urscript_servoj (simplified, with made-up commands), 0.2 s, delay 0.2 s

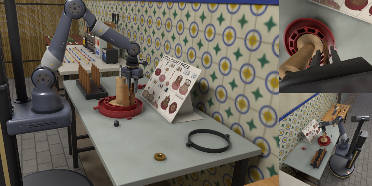R joints 13 31 88 0 60 137, 493 -97 135, 0 0 -100, 50 -86 1, 32. Torso joints 429. Base. Camera -16 -1335 587, 38 86 -33, 92 -40 3
servoj([0.2191, 0.5485, 1.5364, -0.0034, 1.0511, 2.3980])
rq_move(180)
set_torso([0.429])
set_base([0.000, 0.000, 0.0000])

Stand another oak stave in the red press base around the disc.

servoj([0.1138, 0.6410, 1.3785, -0.0041, 1.1174, 2.3704])
set_base([0.000, 0.000, -0.0001])
